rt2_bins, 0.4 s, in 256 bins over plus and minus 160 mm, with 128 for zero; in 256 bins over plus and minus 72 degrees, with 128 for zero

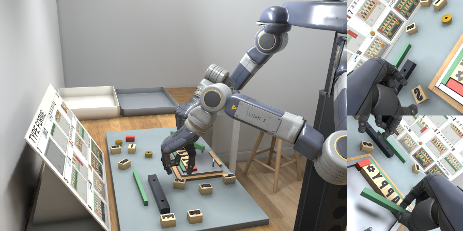R 451 -64 83, 11 5 -99, 92 37 12, 0, tips 15 36 124, 16 56 126, 7 45 64, -10 41 57, -22 41 51. L 535 135 79, -11 6 -99, -90 42 13, 24, tips 15 -20 124, 15 -74 125, 6 -44 74, -10 -40 66, -21 -39 59. Base. Camera 756 858 518, -25 -90 -35, -97 26 3

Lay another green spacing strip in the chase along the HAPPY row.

0 111 172 127 128 129 95 255 128 128 128 128 128 128 128 128 128 128 129 127 128 128 128 129 129 128 128 129 127 191 128 128 128 128 128 128 128 128 128 128 128 128 128 128 128 128 128 128
